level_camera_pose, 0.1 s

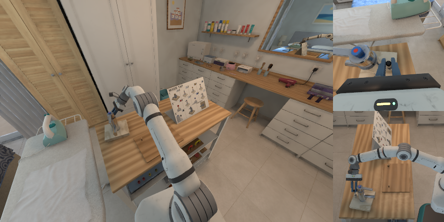R -410 554 623, -60 69 -39, -54 0 84, 14. Base. Camera 683, 0 64 77, 100 0 0
R398639406440569461446500584014 B500500500

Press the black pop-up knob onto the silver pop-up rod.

R398639406440570461446501584000
